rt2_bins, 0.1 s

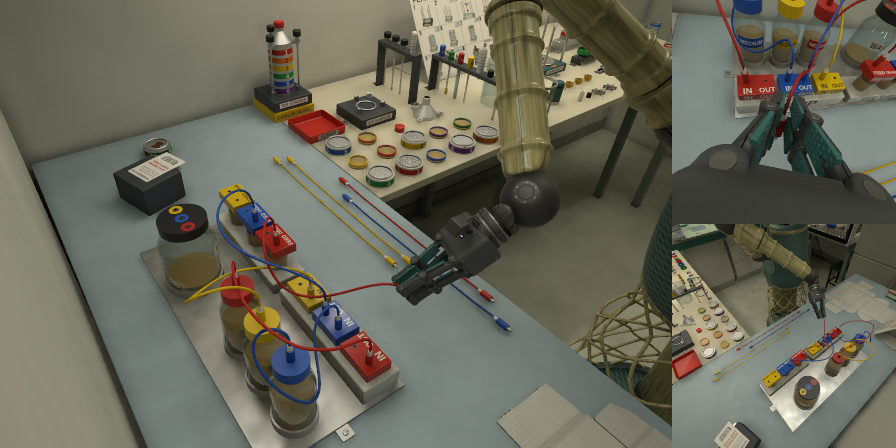R 732 59 139, 77 10 -63, 10 -99 -4, 11. Camera 929 621 737, -10 -77 -63, -99 12 1

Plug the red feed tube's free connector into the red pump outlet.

0 135 132 134 131 109 137 254
